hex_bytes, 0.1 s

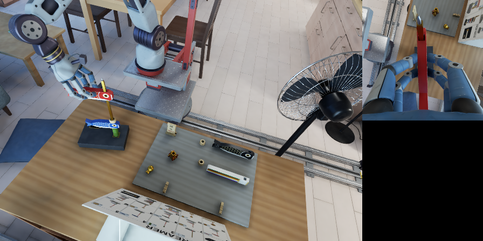R -279 558 556, 44 90 0, -5 2 -100, 12, tips 19 -14 145, 18 14 145, -18 14 145, -18 -14 145. Base. Camera 854, 7 78 62, 100 -9 0

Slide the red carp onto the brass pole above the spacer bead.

79E8048CB800800800FF9800800800800800800800800800800800800800800800
